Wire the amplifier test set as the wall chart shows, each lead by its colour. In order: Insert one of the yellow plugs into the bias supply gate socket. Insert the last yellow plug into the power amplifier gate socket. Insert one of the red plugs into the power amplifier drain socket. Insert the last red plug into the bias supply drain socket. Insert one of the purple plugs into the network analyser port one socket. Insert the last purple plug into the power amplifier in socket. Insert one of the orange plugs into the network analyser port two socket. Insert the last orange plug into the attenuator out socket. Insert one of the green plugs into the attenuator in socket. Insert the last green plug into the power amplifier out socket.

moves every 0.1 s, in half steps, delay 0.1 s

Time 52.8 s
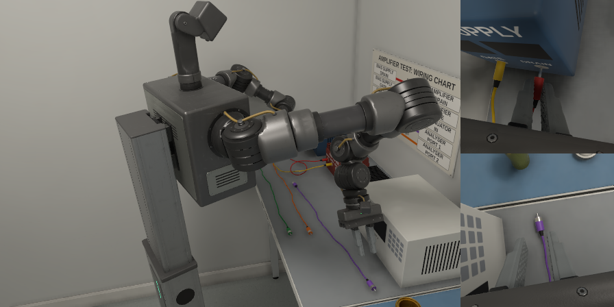C526 R578683442510588454402500480026e596577443 L578695642545578544505547412011e499601627

L512500500
L514500500500500500500
L514500502
L514500502
L518500501
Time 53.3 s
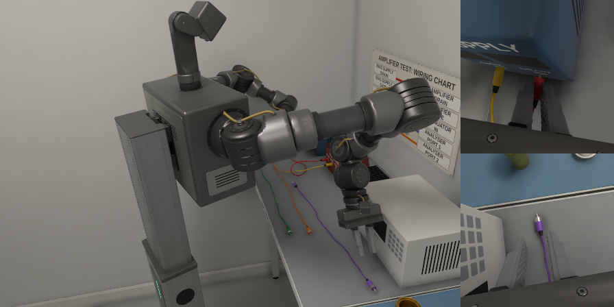C526 R577683442510588454402500480026e596577443 L580695642544578544505547412011e501601626

L521500503
L523500502
L525500502
L525500502
L529500501
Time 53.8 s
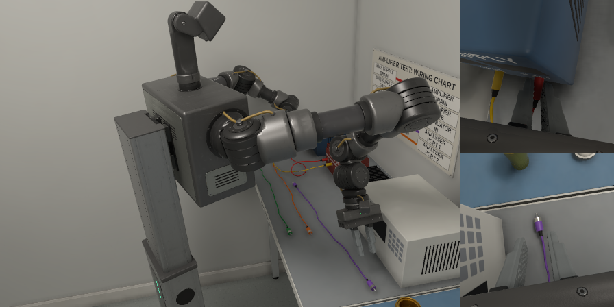C526 R577682442510588454402501480026e596577443 L581695642543579544504547412011e503602624

L533500502
L506504501500500500500 B500500500
L506502501499500496500
hold
L506502499500502498500
